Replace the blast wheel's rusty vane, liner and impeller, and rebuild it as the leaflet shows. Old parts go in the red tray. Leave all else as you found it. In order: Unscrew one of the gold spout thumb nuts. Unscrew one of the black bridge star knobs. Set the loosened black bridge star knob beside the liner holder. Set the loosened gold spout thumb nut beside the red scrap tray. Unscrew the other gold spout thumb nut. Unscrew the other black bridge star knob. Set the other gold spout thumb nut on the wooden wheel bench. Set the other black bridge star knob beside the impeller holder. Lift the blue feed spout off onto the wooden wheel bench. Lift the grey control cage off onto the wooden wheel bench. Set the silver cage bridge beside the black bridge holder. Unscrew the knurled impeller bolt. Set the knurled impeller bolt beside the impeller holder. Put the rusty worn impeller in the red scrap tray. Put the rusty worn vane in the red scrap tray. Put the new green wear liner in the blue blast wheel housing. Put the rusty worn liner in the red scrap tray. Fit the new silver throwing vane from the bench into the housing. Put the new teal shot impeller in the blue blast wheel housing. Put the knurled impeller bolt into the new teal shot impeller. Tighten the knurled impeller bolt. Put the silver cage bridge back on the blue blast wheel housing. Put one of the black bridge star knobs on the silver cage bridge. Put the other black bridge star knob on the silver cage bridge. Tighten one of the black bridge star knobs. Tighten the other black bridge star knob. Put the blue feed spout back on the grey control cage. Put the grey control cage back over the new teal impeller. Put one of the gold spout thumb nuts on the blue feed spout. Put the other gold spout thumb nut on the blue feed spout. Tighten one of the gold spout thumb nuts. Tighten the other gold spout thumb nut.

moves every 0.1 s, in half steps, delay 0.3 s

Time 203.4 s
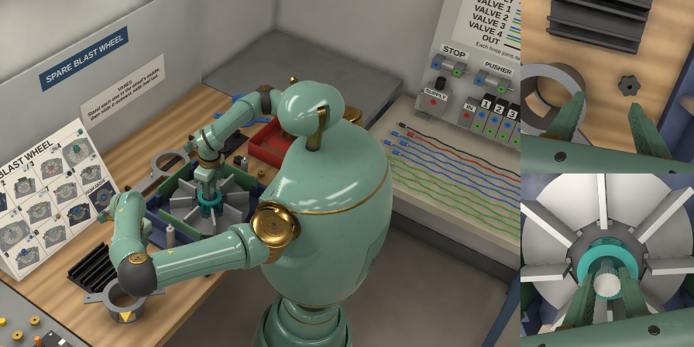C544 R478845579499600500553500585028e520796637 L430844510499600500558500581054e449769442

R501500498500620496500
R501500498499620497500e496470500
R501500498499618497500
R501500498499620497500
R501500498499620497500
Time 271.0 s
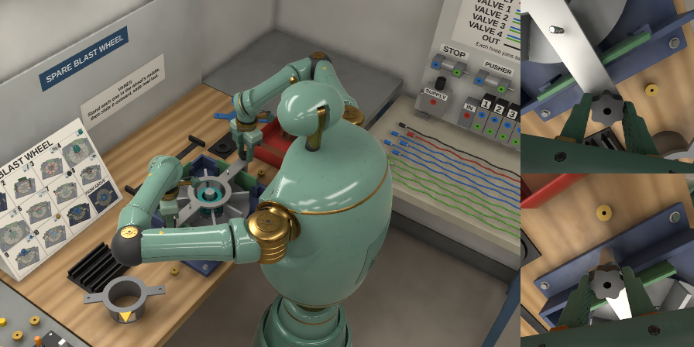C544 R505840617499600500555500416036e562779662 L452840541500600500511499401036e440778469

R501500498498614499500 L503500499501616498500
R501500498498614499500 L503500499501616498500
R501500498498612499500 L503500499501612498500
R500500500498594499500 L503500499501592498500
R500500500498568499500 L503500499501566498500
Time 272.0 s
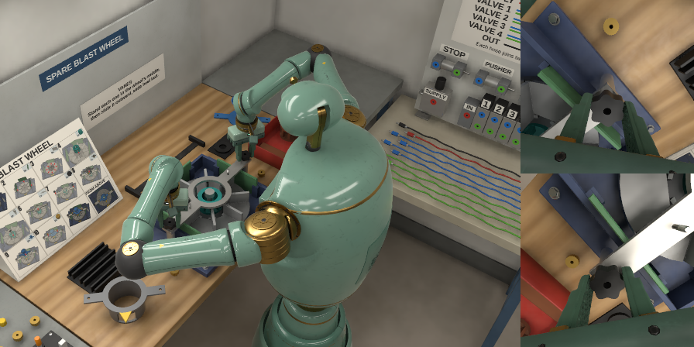C544 R505840617499600500412499453036e561771661 L452840541500600500400500498036e441791469

R500494500 L501494498
R501482498 L503480499
R503472499 L503466499
R502466501 L501450498
R500468506500494500540 L498440495500492500505
R500480528500474500540 L492456482500466500500
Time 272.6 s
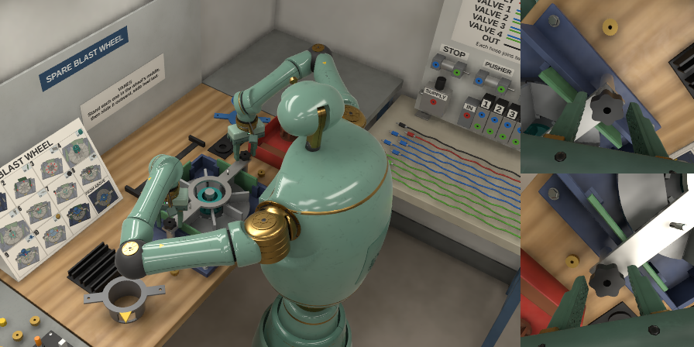C544 R505838617499600500411499454049e561770661 L452839541500600500400500499049e441789469

R499492558500452500528 L485482466500438500500
R498500589500426500500 L478496451501412498500
R498500613500406500500 L471498442500394500500
R499500621500396500500 L469498437500386500500
R499500626502392501500 L469500435500384500500
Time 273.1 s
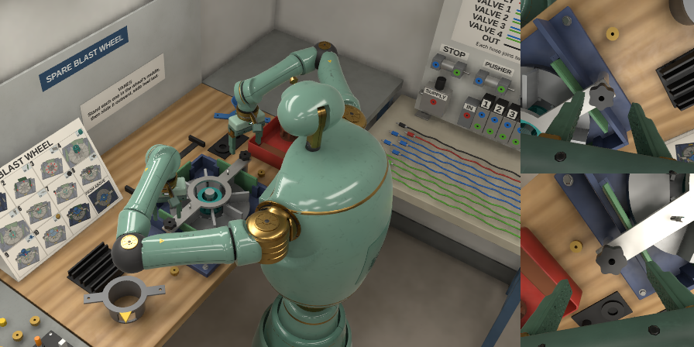C544 R505832623499600499421499439104e566769662 L450828537499600500403500476054e441780465

R498500628504392501500 L469500435500382500500
R498500628504392501500 L469500435500384500500
R498500628504392501500 L467498436500384500500
R496502627504394501500 L469498437498384499500
R496512629504392501500 L467502434499382497500
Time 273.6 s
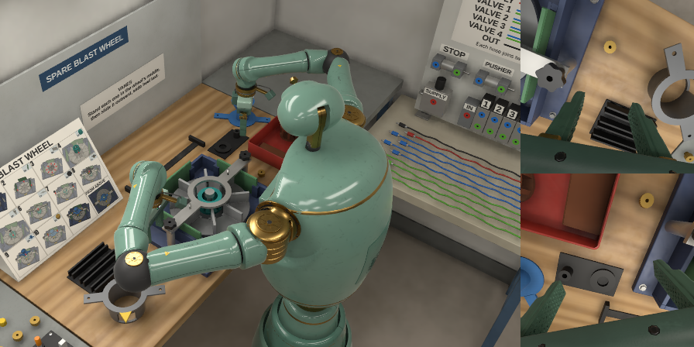C544 R504833655500600499500499400107e576775663 L442828521499600501470500405054e446775447

R496526627503394503500 L467512434500384500500
R497546619503400503500 L467542436500384500500
R498558606505410504500e444528496 L470570437498386499500
R497550576506436502500 L470584437498390499500
R497528542504466501500 L472578444500400500500
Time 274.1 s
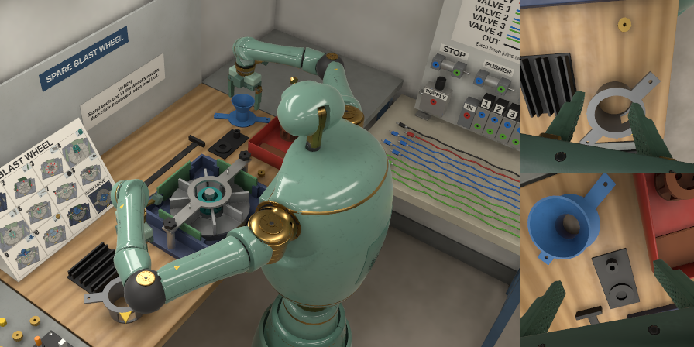C544 R504835688500600499583499444107e571781663 L433829503499600500569501427054e454773433

R498512516504486501500 L482554459500428500500
L491528477499460502500
L497510492
hold
L501498498500500500500
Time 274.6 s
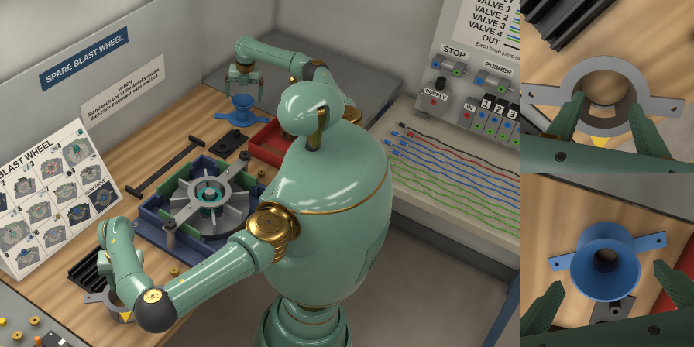C544 R503845705500600499600500491107e561786661 L426847489500600499600500510054e460779426

hold
hold
hold
R500508500 L502510501
R498518499 L502520501503500499500
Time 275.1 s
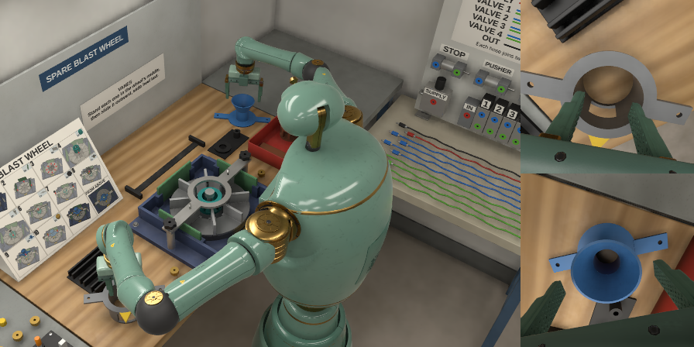C544 R503845705500600501600501491107e561786661 L426849488500600499599501517054e460779425

R498524499 L502526501
R498526499 L500526500
R500522500 L500520500
R500514500 L500514500
R500504500
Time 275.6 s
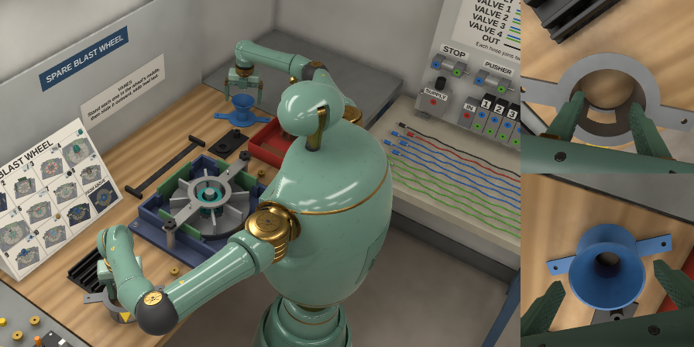C544 R503849705500600501600500491107e560787661 L426853488500600500599500517054e460780426

hold
R503500499
R503500499500500500460 L501500498500500500515
R502500501500500500460
R500498500500500500460
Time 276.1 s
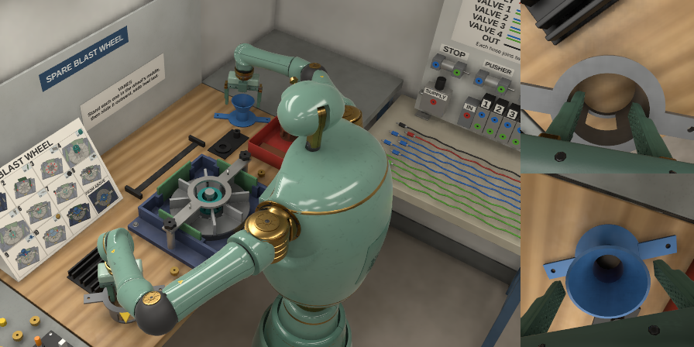C544 R503852705499600501600501491107e560789661 L426856488500600500599500517054e459781426

R500498500500500500490 L500498500
R500498500500500500490
R500498500500500500490
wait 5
L500486500500500500511
L503468503500498500500
L510432519499494502500
L524404539499490502500
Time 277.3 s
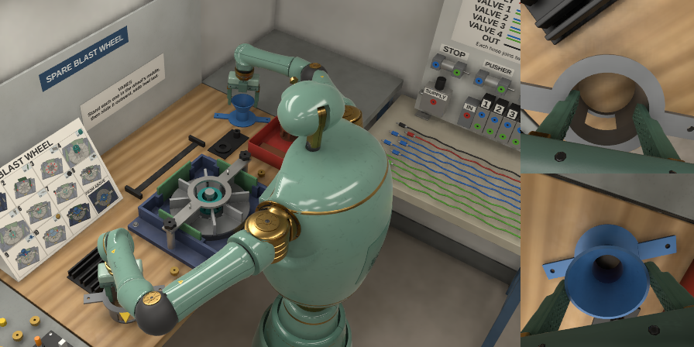C544 R503852705499600501600501491087e560789661 L426856488500600500599500517065e459781426

L542390570502484501500e475460531
L555388596502478501500
L562392607502476501500
L567400611502474501500
L567428611500474500500
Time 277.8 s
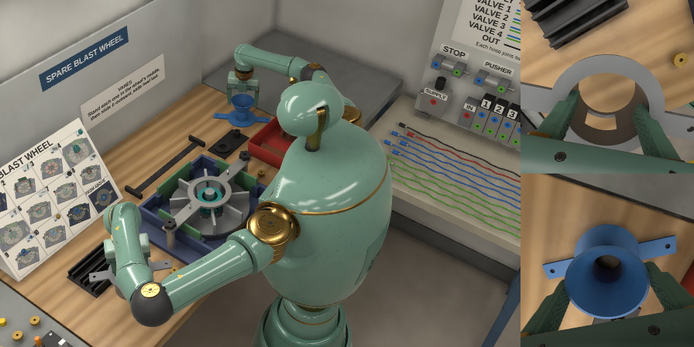C544 R502852705499600501600501490087e560789661 L432837498500600500596500526065e457776428

L567456611500474500500
L567478611502474501500
L569486612502474501500
L569490612503474499500
L567490611503474499500
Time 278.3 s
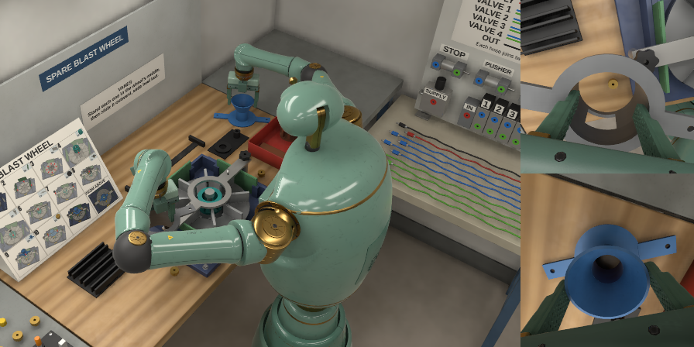C544 R502852705499600501600501491087e560789661 L448820527500600499587501549066e446761451

L567490611502474501500
L567490609500474500500
L567490609500474500500
L564492606502474501500
R503498499 L554508589502478501500
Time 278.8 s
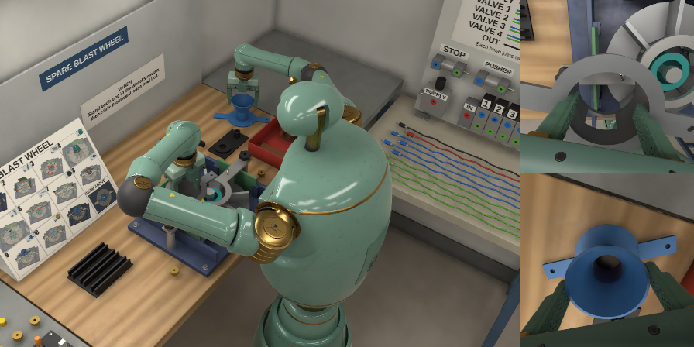C544 R503852705499600501600501491087e560789661 L465820556500600500573501568066e444753483

L541522565502484501500
L523522535
L508510512
L502500501
hold
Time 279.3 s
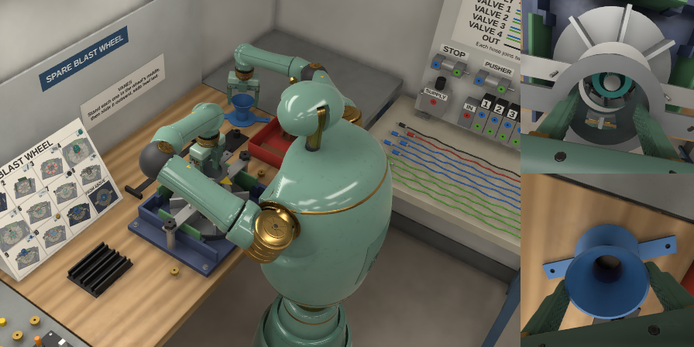C544 R503852705499600500600501491087e560789661 L478824578499600499559501581066e452750511

hold
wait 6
L501502498500498500500
L501512498
L503516499
L503514499
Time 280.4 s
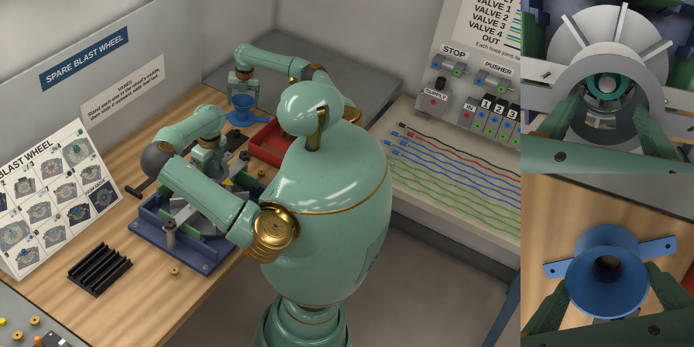C544 R503852705499600500600501491087e560789661 L478826579499600500559500581066e453752513

L503512499
L501512498
L503512499
L503516499
L501524498
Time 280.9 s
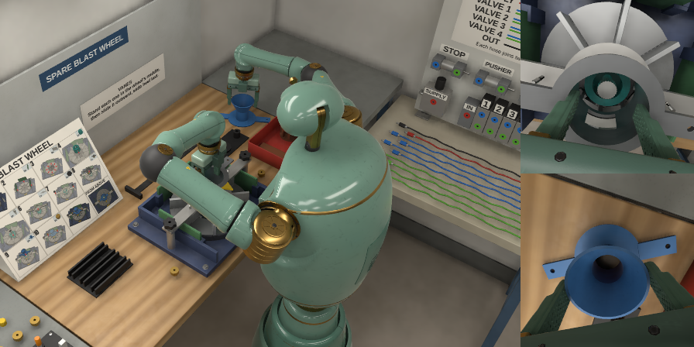C544 R503852705499600500600501491087e560789661 L478832579500600500558500581066e452755514

L501532498
L501538498
L503536499
L501524498
L503510499
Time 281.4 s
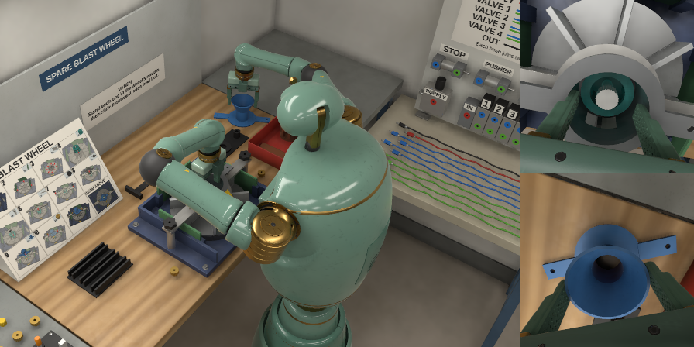C544 R503852705499600500600501491087e560789661 L478840579500600500558500581066e451760516

hold
hold
hold
hold
hold
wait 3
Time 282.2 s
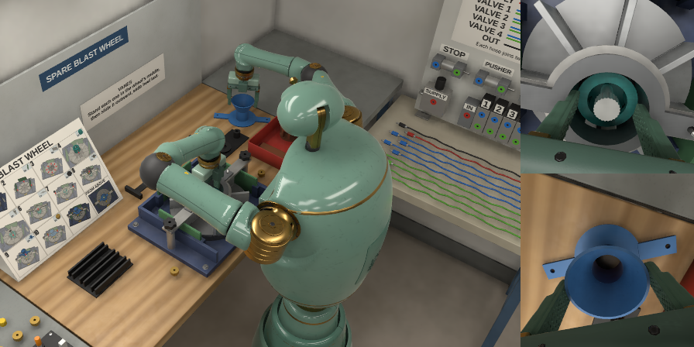C544 R503852705499600500600501491087e560789661 L478845579500600500558500581066e451764517

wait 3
R503484499 L501498498500500500490
R501466496 L501494498500500500490
R496430477500494500500 L501484498
R489398451499488502500 L501470496
R483384416501480503500 L502450494
R478386389499474502500e530452505 L499438491
R475396375500470500500e516454502 L492452476500502500500
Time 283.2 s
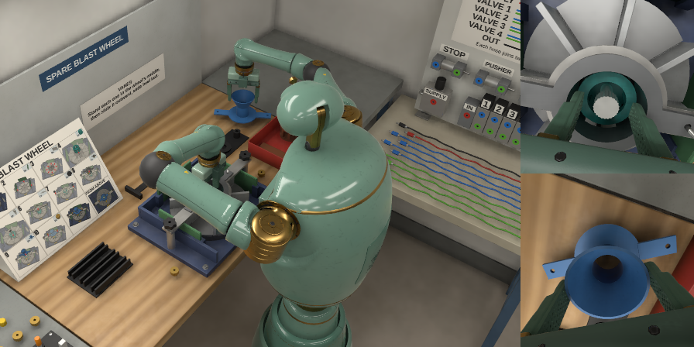C544 R502844702500600500600500493087e562786661 L478843579500600500558500581056e451763516

R475406370499470502500e504458500 L484476453500504500482
R473438368497468501500 L474494424500508500500
R475466369498468499500 L463498400500512500500
R476488367500468500500 L461502389500514500500e463510383
R474492366500470500500 L459504384500514500500
